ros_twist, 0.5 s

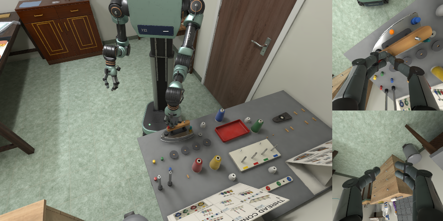R 390 -279 189, 39 -11 -91, 36 93 5, 32, tips 0 -25 145, 12 24 147, -12 24 147. L 610 162 147, 0 0 -100, 12 99 0, 4, tips 0 11 146, 12 -9 146, -12 -9 146. Base. Camera 1190 199 942, -65 -8 -76, -12 99 0

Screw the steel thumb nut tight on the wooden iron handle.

right_twist: {linear: {x: 0.000, y: 0.000, z: 0.000}, angular: {x: 0.00, y: 0.00, z: 0.00}}
right_gripper: {position: 0.032}
right_thumb: {thumb_x: 0.000, thumb_y: 0.000, thumb_z: 0.000}
right_index: {index_x: 0.000, index_y: 0.000, index_z: 0.000}
right_middle: {middle_x: 0.000, middle_y: 0.000, middle_z: 0.000}
left_twist: {linear: {x: 0.001, y: 0.000, z: 0.001}, angular: {x: 0.00, y: -0.01, z: -2.14}}
left_gripper: {position: 0.006}
left_thumb: {thumb_x: 0.000, thumb_y: -0.008, thumb_z: -0.003}
left_index: {index_x: 0.000, index_y: 0.000, index_z: 0.000}
left_middle: {middle_x: 0.000, middle_y: 0.000, middle_z: 0.000}
cmd_vel: {linear: {x: 0.000, y: 0.000}, angular: {z: 0.000}}
